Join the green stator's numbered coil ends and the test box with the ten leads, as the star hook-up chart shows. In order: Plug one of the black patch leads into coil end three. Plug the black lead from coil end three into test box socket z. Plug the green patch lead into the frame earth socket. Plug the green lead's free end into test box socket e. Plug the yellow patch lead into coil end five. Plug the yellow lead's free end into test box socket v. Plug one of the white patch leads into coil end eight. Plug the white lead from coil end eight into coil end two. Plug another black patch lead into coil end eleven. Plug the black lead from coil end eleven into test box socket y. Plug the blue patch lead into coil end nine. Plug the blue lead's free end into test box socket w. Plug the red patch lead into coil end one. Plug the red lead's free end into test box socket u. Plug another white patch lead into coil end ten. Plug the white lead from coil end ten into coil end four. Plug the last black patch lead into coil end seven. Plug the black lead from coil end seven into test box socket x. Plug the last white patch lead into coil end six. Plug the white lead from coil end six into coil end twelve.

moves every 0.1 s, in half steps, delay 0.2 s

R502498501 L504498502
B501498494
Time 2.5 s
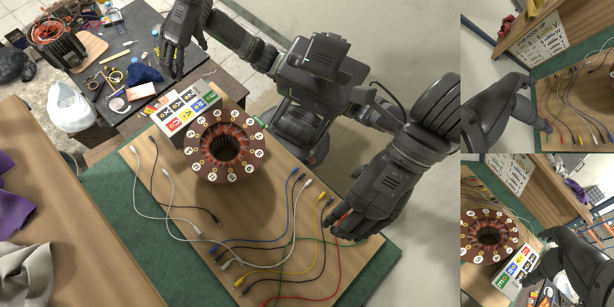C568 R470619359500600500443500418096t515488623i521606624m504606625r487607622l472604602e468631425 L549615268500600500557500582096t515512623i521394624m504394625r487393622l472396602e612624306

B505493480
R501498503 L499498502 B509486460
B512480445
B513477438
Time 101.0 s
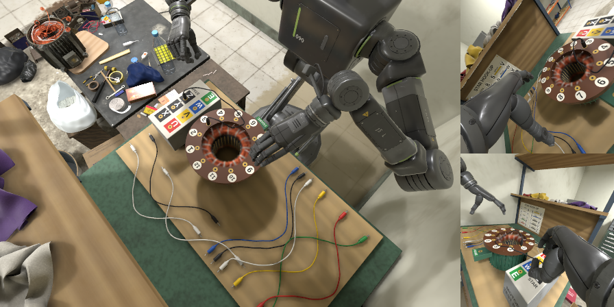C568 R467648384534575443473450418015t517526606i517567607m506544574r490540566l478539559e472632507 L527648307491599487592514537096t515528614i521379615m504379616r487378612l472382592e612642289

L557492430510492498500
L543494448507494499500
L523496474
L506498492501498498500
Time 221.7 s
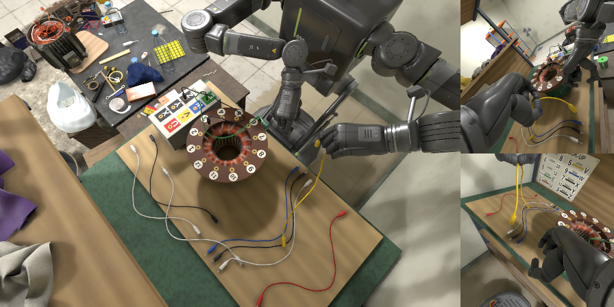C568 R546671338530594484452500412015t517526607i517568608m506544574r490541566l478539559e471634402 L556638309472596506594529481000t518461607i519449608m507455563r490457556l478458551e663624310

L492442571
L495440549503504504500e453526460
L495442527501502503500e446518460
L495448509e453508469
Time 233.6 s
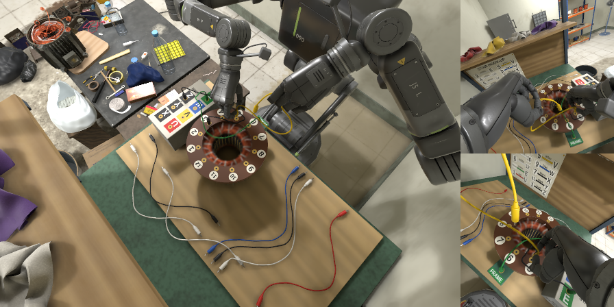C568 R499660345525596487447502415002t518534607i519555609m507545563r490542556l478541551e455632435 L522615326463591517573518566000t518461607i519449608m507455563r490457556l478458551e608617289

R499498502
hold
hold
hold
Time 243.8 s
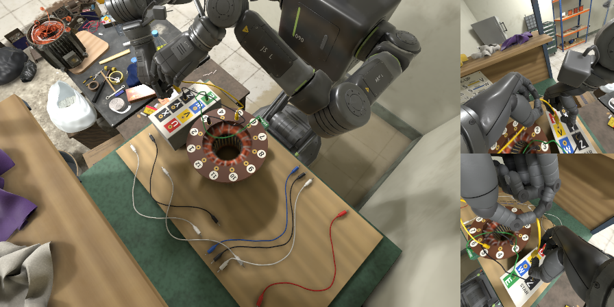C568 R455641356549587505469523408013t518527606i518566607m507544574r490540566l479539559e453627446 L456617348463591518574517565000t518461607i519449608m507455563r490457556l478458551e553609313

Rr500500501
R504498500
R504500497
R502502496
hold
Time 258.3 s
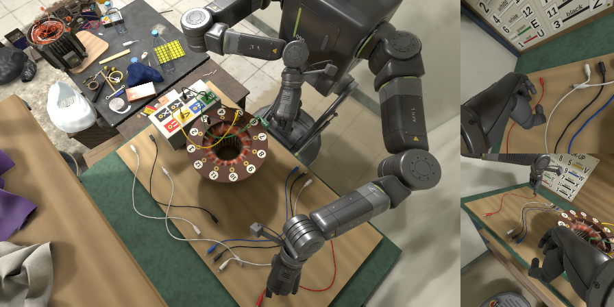C568 R546671338530594484452500412014t517526606i517567608m506543574r490540566l478539559e471632402 L522689229500600500532500595014t517474606i517432607m507456574r490459565l478461559e601639289

L483554520500468500500t500499500i500501500e462518507
L484554517500468500500t500497500i500504500
L489546512500476500500
L495540509500486500500t500497500
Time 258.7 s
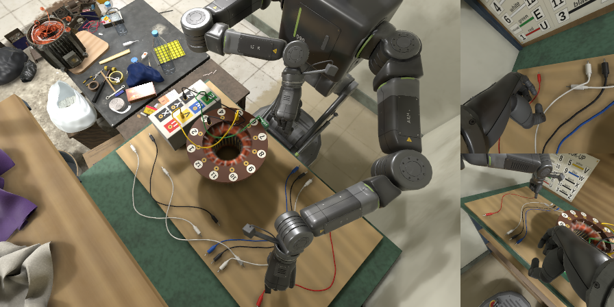C568 R546671338530594484452500412014t517526606i517567608m506543574r490540566l478539559e471632402 L521696231500600500518500598011t517471606i518435607m507456574r490459565l478461559e597641290

R501498503 L499532506500494500500t500499499i500502499
L500524504t501493497i501507497m500500498r500500498l501500498
Lt500499500i500501500m499500501r500501501l501500500
L501502503t501496499i501505499m500500499r500501500l500500499
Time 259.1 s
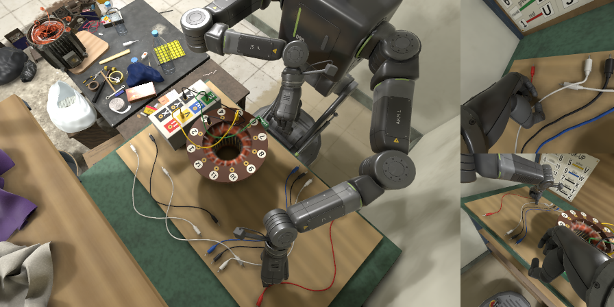C568 R546671338530594484452500412014t517526606i517567608m506543574r490540566l478539559e471632401 L519705233500600500506500600006t517469606i518438607m507456574r490459565l478461559e592645292

Lt500502502i499497502m500500501r500500502l500500501
Lt500498501i500503501m500500501
Lt500498502i500503502
Lt500497500
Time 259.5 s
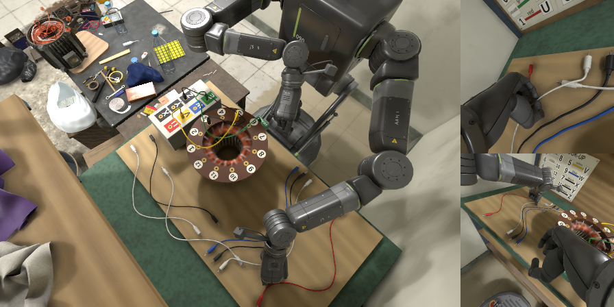C568 R546671338530594484452500412014t517526606i517567608m506543574r490540566l478539559e471632402 L519707233500600500506500600001t518465606i519442606m507456573r490460566l479461559e592646292

Lt500496500i501504501
Li501505500
hold
Lt499496500i500505499
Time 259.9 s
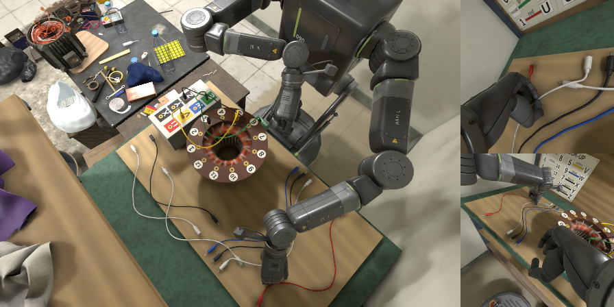C568 R546671338530594484452500412014t517526606i517567608m506543574r490540566l478539559e471632402 L519707233500600500506500600000t518462606i519446608m506457574r490460566l479461559e592646292

Li500505499
Lt500495499
Lt501494496i502507496m500500499r500500499l500500499
Lt502487491i503513491m500500497r500500497l500500498
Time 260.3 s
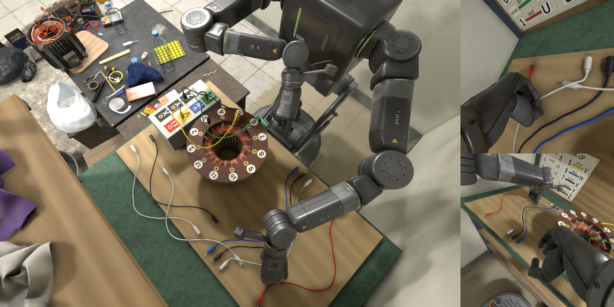C568 R546671338530594484452500412014t517526606i517567608m506543574r490540566l478539559e471632402 L519706233500600500506500600000t517461608i519448609m506456574r490460566l479461559e592646292

Lt502482487i503517487l501500497
Lm500500497r500500497
Lm500500497r500500497l501499497
Lt502483489m500500497r500500497
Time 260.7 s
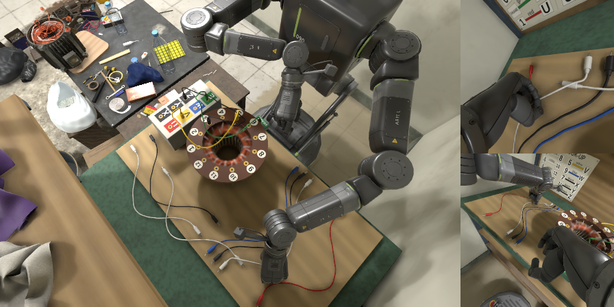C568 R546671338530594484452500412014t517526606i517567608m506543574r490540566l478539559e471632402 L519707233500600500506500600000t519460606i520449608m506456572r490460564l479461557e592646292

Lm500500497r500500497l500500498
Lm500500497r500500497l500500498
L500490504m500500497l500500498
L500476504m500500497r500499497l500499498
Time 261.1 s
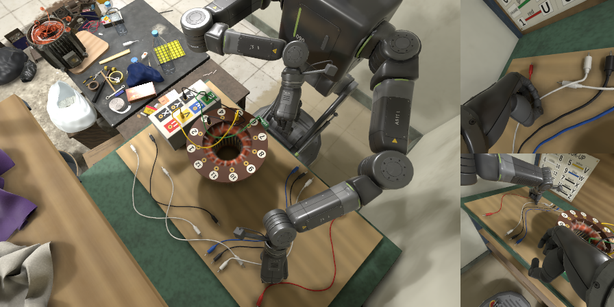C568 R546671338530594484452500412014t517526606i517567608m506543574r490540566l478539559e471632402 L519707233500600500506500600000t519460606i520449608m506456568r490460560l479460554e592646292

L503456508499504502500m500500497
L510444519499510502500l500499499
L521438534498520504500m500499498r499499499l500499499
L530436547495530506500e588472487
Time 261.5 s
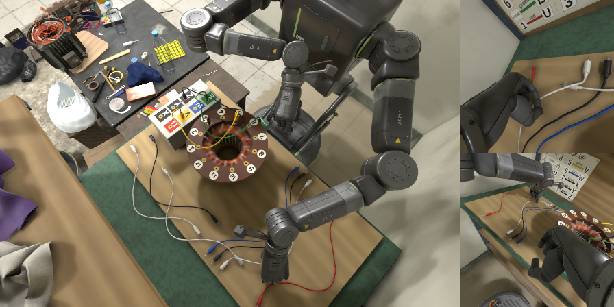C568 R545671338530594484452500412014t517526606i517567608m506543574r490540566l478539559e471632402 L519701234499600500508500600000t518460606i520449608m506456564r490459557l479460552e593644291

L536438557495538506500r499499499l500499499e597472492
L537440562496540507500r500499499e598476499
L535440562496540507500e590478504
L535442562496540507500
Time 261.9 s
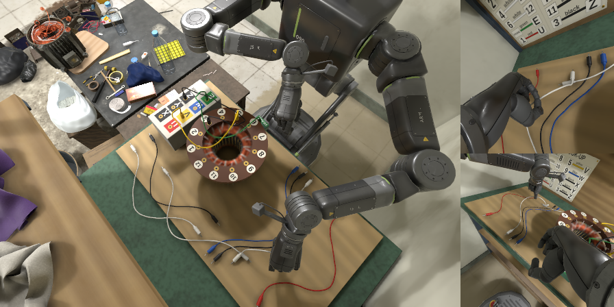C568 R546671338530594484452500412014t517526606i517567608m506543574r490540566l478539559e471632401 L525689243495600497529504596000t518460607i520449608m506455563r490458556l478458551e609639289

L534440561496540507500r500499500
L534438561496538507500
L535438562495540509500
L535440562495540509500
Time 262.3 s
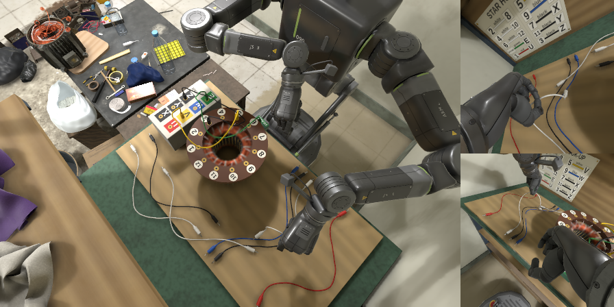C568 R546671338530594484452500412014t517526606i517567608m506543574r490540566l478539559e471632402 L532678255489599496554510584000t518460607i520449608m506455563r490457556l478458551e627635291

L536442560496540507500
L535440563495540506500
L531442566495538506500
L529446569496538507500
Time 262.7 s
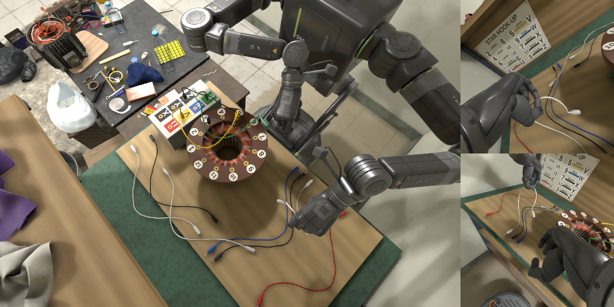C568 R546671338530594484452500412014t517526606i517567608m506543574r490540566l478539559e471632402 L540664268482598496576517563000t518460607i520449608m506455563r490457556l478458551e645631297

L528444576496540507500
L526446579496540507500
L524448583496540507500
L523450589496538507500
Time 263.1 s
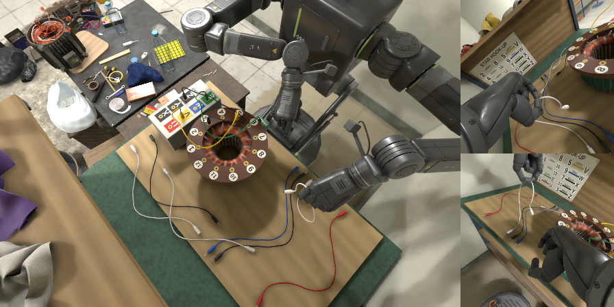C568 R546671338530594484452500412014t517526606i517567608m506543574r490540566l478539559e471632402 L546654283476597498589523539000t519460607i520449608m506455563r490457556l478458551e655629303

L521450593496538507500
L520452596496540507500
L517452597496540507500
L516454599496540507500
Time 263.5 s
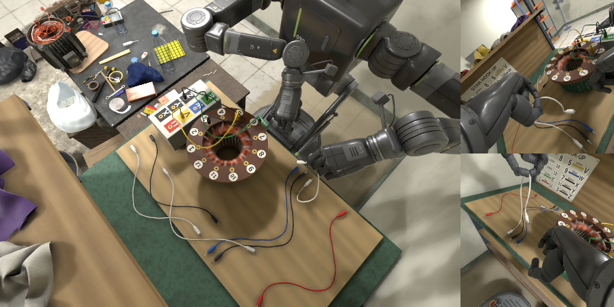C568 R546671338530594484452500412014t517526606i517567608m506543574r490540566l478539559e471632402 L550645299472596500595528517000t519460607i520449608m506455563r490457556l478458551e660628307

L516452594496538507500
L514450589497536505500
L510446571498528504500
L505442546499518502500
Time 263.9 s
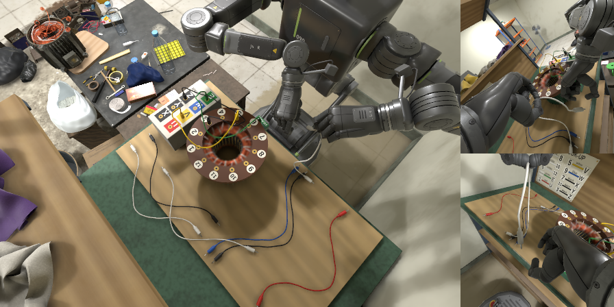C568 R546671338530594484452500412014t517526606i517567608m506543574r490540566l478539559e471632402 L553636319467594505594533489000t519460607i520449608m506455563r490457556l478458551e663627309

L501442523499510502500
L500450509
L499458502
L499464502
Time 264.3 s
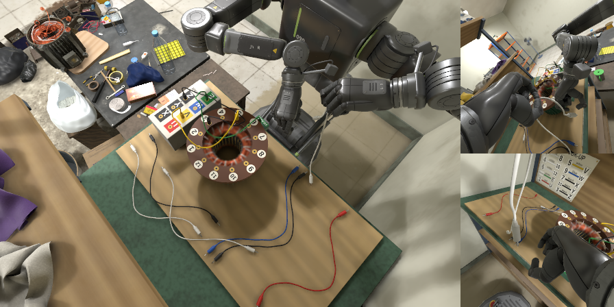C568 R546671338530594484452500412014t517526606i517567608m506543574r490540566l478539559e471632402 L555624327466594507591534478000t519460607i520449608m506455563r490457556l478458551e658626305

L497468501
L498468504e488490493
L499468502e487488495
L498470504e488488493
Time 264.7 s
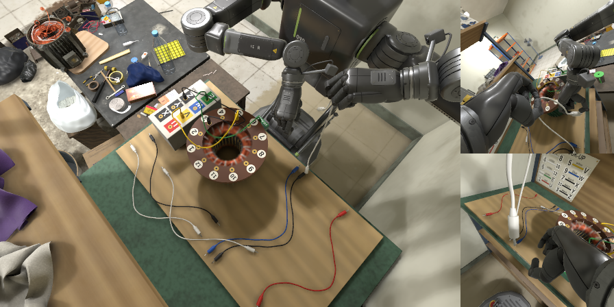C568 R546671338530594484452500412014t517526606i517567608m506543574r490540566l478539559e471632402 L555618327466594508591534478000t519460607i520449608m506455563r490457556l478458551e655625303

L497462501
L499444502
L499424502
L498410504
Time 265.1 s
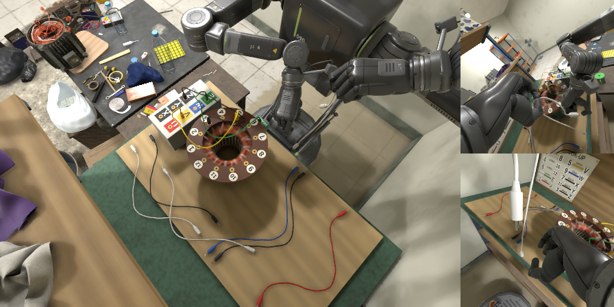C568 R546671338530594484452500412014t517526606i517567608m506543574r490540566l478539559e471632402 L555611327466594508591534478000t519460607i520449608m506455563r490457556l478458551e651622301

L498410504
L498418504
L499442502e471466496
L499470502
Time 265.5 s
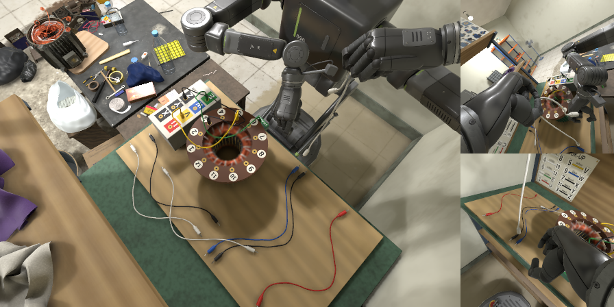C568 R546671338530594484452500412014t517526606i517567608m506543574r490540566l478539559e471632402 L555594327467594508591534478000t519460607i520449608m506455563r490457556l478458551e640616296

hold
hold
hold
hold
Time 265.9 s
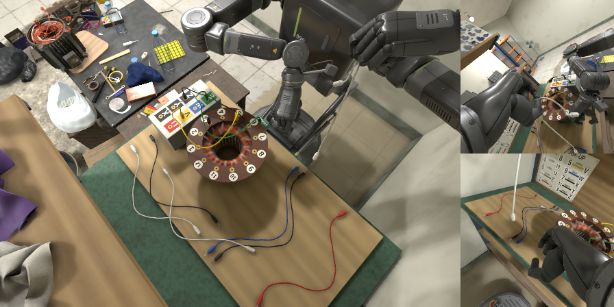C568 R546671338530594484452500412014t517526606i517567608m506543574r490540566l478539559e471632402 L555588327467594508591534478000t519460607i520449608m506455563r490457556l478458551e636611295

hold
hold
L498500504
hold
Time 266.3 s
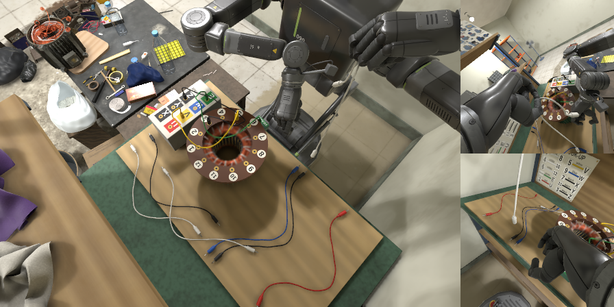C568 R546671338530594484452500412014t517526606i517567608m506543574r490540566l478539559e471632402 L555589327467594508591534478000t519460607i520449608m506455563r490457556l478458551e636611295

hold
hold
hold
hold
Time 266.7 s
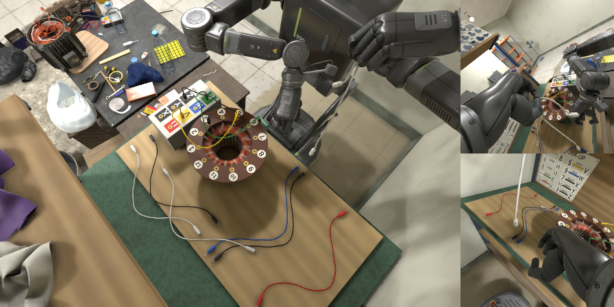C568 R546671338530594484452500412014t517526606i517567608m506543574r490540566l478539559e471632402 L554589327467594508591534478000t519460607i520449608m506455563r490457556l478458551e636611295

hold
hold
hold
hold
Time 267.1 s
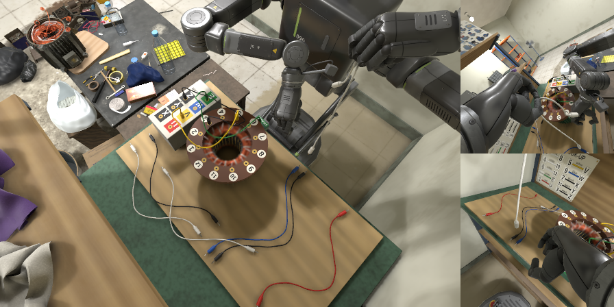C568 R546671338530594484452500412014t517526606i517567608m506543574r490540566l478539559e471632402 L554589327467594508591534478000t519460607i520449608m506455563r490457556l478458551e636611295

hold
hold
hold
hold
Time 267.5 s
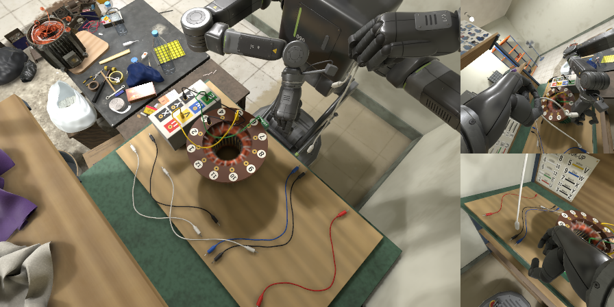C568 R546671338530594484452500412014t517526606i517567608m506543574r490540566l478539559e471632402 L554589327467594508591534478000t519460607i520449608m506455563r490457556l478458551e637611295

hold
hold
hold
hold
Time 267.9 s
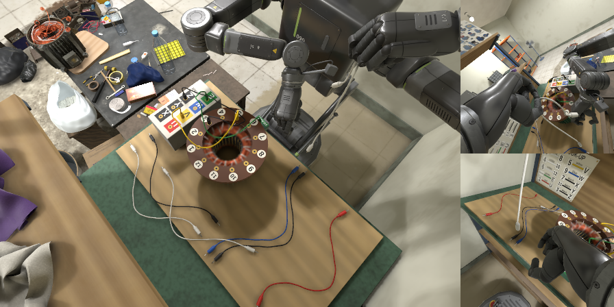C568 R546671338530594484452500412014t517526606i517567608m506543574r490540566l478539559e471632402 L554589327467594508591534478000t519460607i520449608m506455563r490457556l478458551e637611295

hold
hold
hold
hold
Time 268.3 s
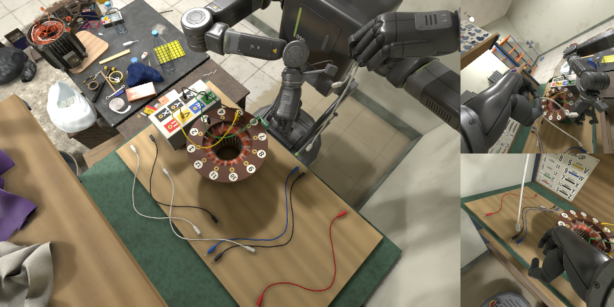C568 R546671338530594484452500412014t517526606i517567608m506543574r490540566l478539559e471632402 L554589327467594508591534478000t519460607i520449608m506455563r490457556l478458551e636611295

hold
hold
hold
hold
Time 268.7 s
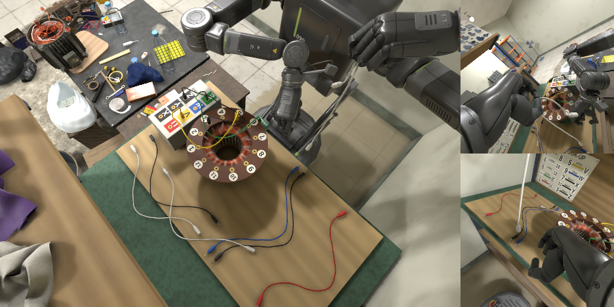C568 R546671338530594484452500412014t517526606i517567608m506543574r490540566l478539559e471632402 L554589327467594508591534478000t519460607i520449608m506455563r490457556l478458551e636611295

hold
R500494478490494497500
R503490452478490495500
R504488432471488494500e503520499
R511488431471488494500e508520493
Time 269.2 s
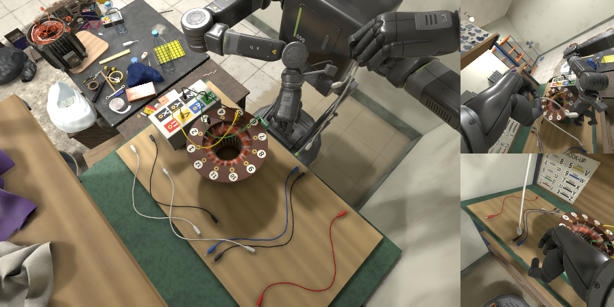C568 R546671335531593480454497411014t517526606i517567608m506543574r490540566l478539559e471633402 L555589327467594508591534478000t519460607i520449608m506455563r490457556l478458551e636611295

R524492445480490496500e519518481
R540496462488496498500i500499500e531516467 L501498503
R542498477t500501500e532506465
R535500485
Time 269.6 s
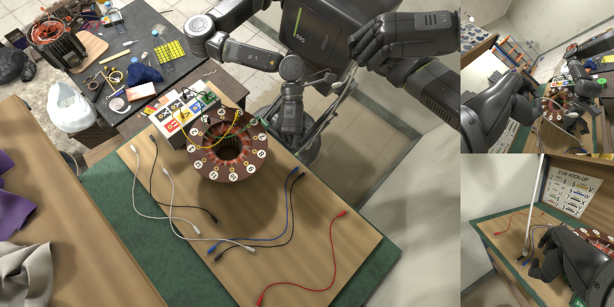C568 R550669322536588469461484409014t517526606i517567608m506543574r490540566l478539559e473637400 L554589327467594508591534478000t519460607i520449608m506455563r490457556l478458551e637611295

R519498494
hold
hold
R499498502
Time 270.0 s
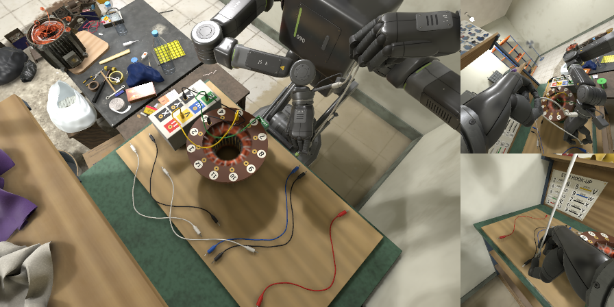C568 R556669318536587467460482410013t517527606i517567608m506543574r490540566l478539559e478638395 L555589327467594508591534478000t519460607i520449608m506455563r490457556l478458551e636611295

hold
R500498504
R501498507
R501498507
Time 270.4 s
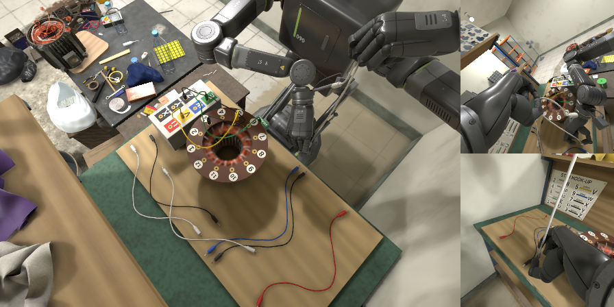C568 R556669319536587467460482410013t517527606i517567608m506543574r490540566l478539559e478638395 L555589327467594508591534478000t519460607i520449608m506455563r490457556l478458551e636611295

hold
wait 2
R498500504t500501500i500498500
R497500505t500504499i501495498m500500499r500500498l500500499
R497500505t500504500i501495500m500500501r500501500l500500501
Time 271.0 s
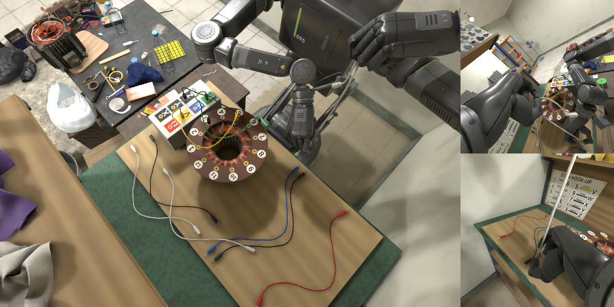C568 R556669319536587467460482410013t517527606i517567608m506543574r490540566l478539559e478638395 L555589327467594508591534478000t519460607i520449608m506455563r490457556l478458551e636611295

Rt500504500i501495500m500500501
Ri500496501r500500501
Rt500502500i500495500
Rt500502500i500495500
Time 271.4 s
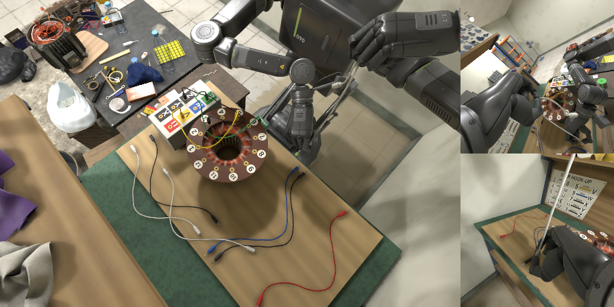C568 R556670320536587467460482410007t518531606i518562608m506543574r490541566l478539560e478638395 L555589327467594508591534478000t519460607i520449608m506455563r490457556l478458551e636611295

Rt500503500i501495500
Rt500503500i501495500
Rt500500499i500498499
Rt501507496i501493495m500500498r500500498l501500498
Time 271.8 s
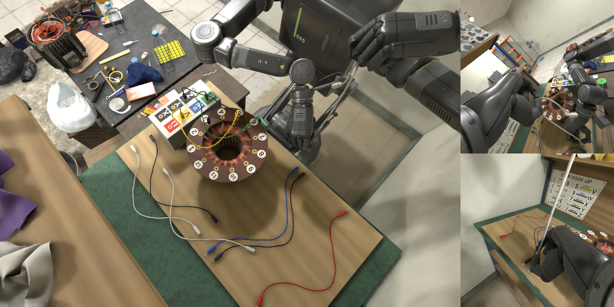C568 R556670320536587467460482410001t517534606i518557608m506543574r490540566l478539560e478638395 L555589327467594508591534478000t519460607i520449608m506455563r490457556l478458551e636611295

Rt502513492i503488491m500500497r500500497
Rt502517490i503485489m500500497l501500497
Rm500500497r500500497l501500497
Rt502518489i504483489m500500497r500500497
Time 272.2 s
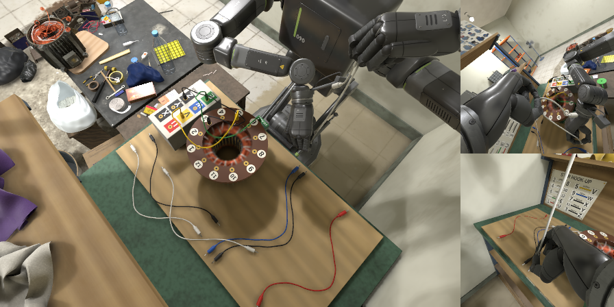C568 R556670320536587467460482410001t518534607i518556608m506543573r490540564l479539559e478638395 L555589327467594508591534478000t519460607i520449608m506455563r490457556l478458551e636611295

Rm500500497r500500497l501500497
Rm500500497r500500497
hold
R498494504m500500497r500501497l500500498 L497498501502498501500
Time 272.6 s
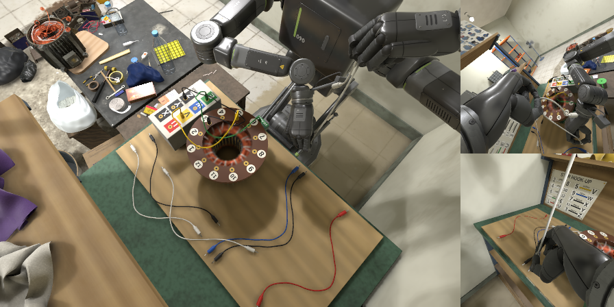C568 R556670320536587467460482410001t518534607i519556608m506543569r491540561l480539555e478638395 L555589327467594508591534478000t519460607i520449608m506455563r490457556l478458551e636611295

R495472502501500498500 L489508490505488498500
R488446501502502496500m500500497l500501498 L483518477511478497500
R480420499505504496500e495450502 L478522468514472496500
R474406498505506496500m500501498r499501499l500501499e493438505 L476524465515470497500
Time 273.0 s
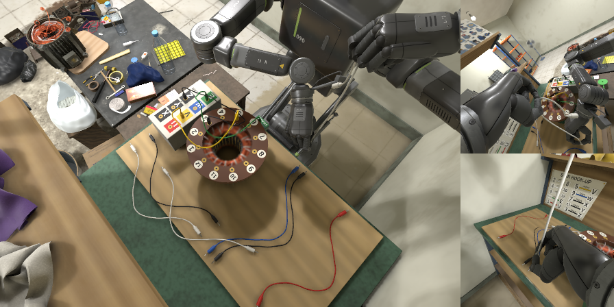C568 R555666319537587467460483410001t518534607i519556609m506543565r491541558l479539553e477636396 L553590325467594509593534484000t519460607i520449608m506455563r490457556l478458551e637612296

R465402498505506494500 L474524464514470498500
R452412497507506495500 L476524465514470498500
R428436496508506493500m500501499r500501499l500501499 L476526465515468497500
R408464495508508493500 L475524466515468497500
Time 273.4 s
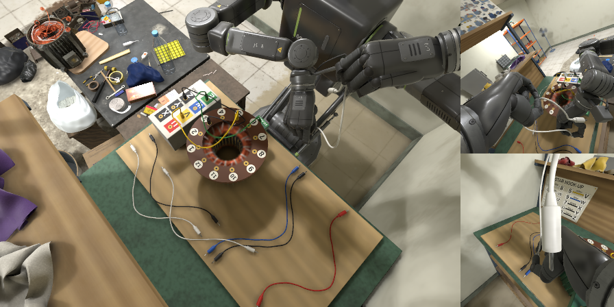C568 R551651319538587469456487411001t518534607i519556609m506544563r490541557l479540552e476627397 L549595318467594511594533504000t519460607i520449608m506455563r490457556l478458551e639614296

R395486493508508493500 L473526465514470496500
R394496492508508493500e465510545 L474526464513470498500
R398506492508508493500e469512542 L476524465513470498500
R407518492508508493500e478516534 L477524466514468498500
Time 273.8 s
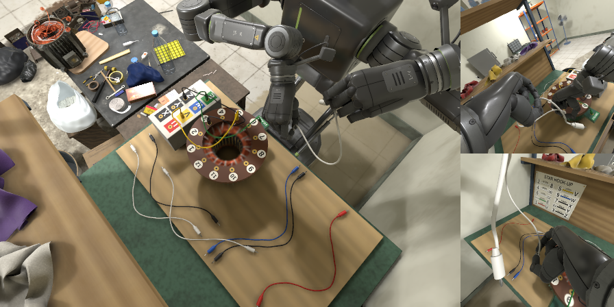C568 R533642317541587472451495413002t518534607i519556609m506545562r490542556l478541551e469624405 L544600311466593514591529528000t518460607i520449608m506455563r490457556l478458551e639615295

R435546495508508493500e486530522 L477524466515470497500
R462574498505508494500e489542517 L477524466515470497500
R486580502505506496500 L478524468514472496500
R495562502 L479518471511474497500
